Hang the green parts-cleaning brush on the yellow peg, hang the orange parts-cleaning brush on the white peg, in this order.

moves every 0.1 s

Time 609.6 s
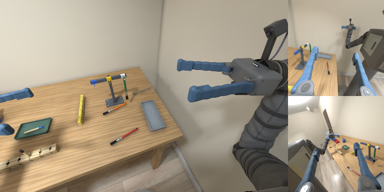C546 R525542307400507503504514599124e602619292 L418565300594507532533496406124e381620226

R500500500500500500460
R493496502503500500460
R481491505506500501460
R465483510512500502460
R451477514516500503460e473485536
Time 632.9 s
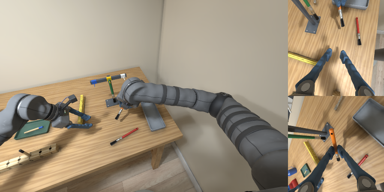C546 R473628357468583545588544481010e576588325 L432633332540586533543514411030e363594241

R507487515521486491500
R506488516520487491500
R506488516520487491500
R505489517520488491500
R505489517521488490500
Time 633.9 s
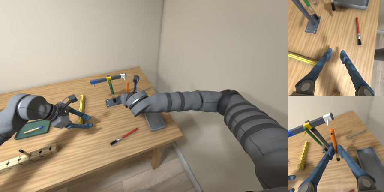C546 R477620370467557575594515529010e581585326 L432633332540586533543514411030e363594241

R501496512517493490500
R500497509514495492500
R500499505508497495500
hold
hold
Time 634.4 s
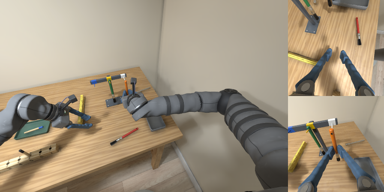C546 R477619374467547582593500537010e581584326 L432633332540586533543514411030e363594241

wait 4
R498501507
R496501513
R494502516
R494501514
R494501514
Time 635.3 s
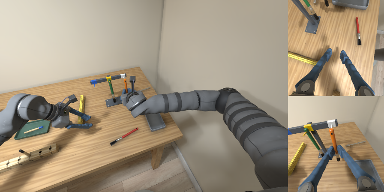C546 R476620377468547582593500537010e580584326 L432633332539586533543514411030e363594241

R494501516
R493502518
R494502518
R495502513
hold
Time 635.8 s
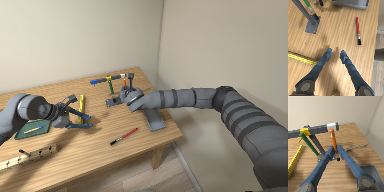C546 R473620384467547582593500537010e577582327 L432633332539586533543514411030e363594241

hold
hold
R500500500
hold
R500500500500500500526
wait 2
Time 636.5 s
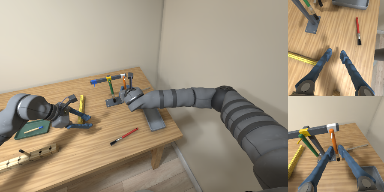C546 R472620385467547582593500537016e577582328 L432633332540586533543514411030e363594241

hold
hold
hold
R502500496
R505499488
R509497477
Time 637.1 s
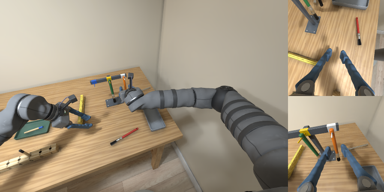C546 R473620384467547582593500537036e577582327 L432633332540586533543514411030e363594241

R513494466
R515491459
R516487457
R515486461
R512487468
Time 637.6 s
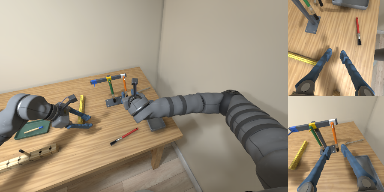C546 R479617369467547582593500537036e584585325 L432633332540586533543514411030e363594241

R508491478
hold
hold
R501500499
hold
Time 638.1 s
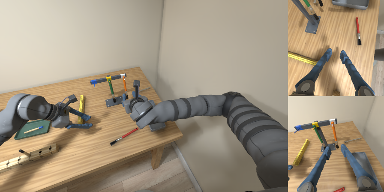C546 R481614363467547582593500537036e585587324 L432633332540586533543514411030e363594241

hold
hold
hold
hold
hold
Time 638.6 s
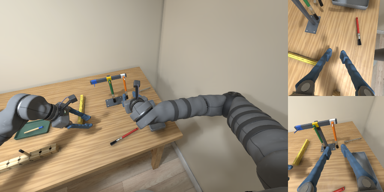C546 R481614363467547582593500537036e585587324 L432633332540586533543514411030e363594241

done
